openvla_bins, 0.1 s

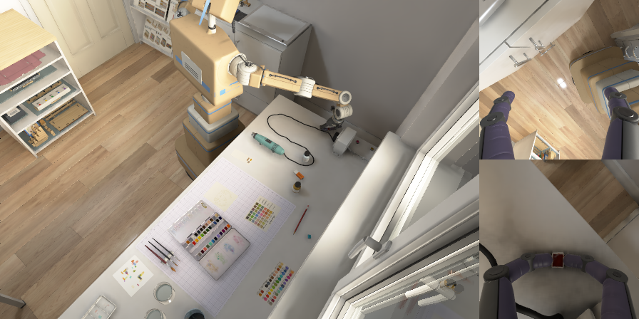R 517 -174 1811, -6 31 95, 99 -8 9, 13, tips 0 -17 130, 0 13 130. L -60 -884 2030, -2 55 84, 31 80 -51, 126, tips 0 75 146, 0 -74 147. Base. Camera 1406, 2 -55 -84

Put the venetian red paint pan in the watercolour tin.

127 125 124 128 127 127 19 128 128 128 128 128 128 128 128 128 128 128 128 255 128 128 128 128 128 128 128 128 128
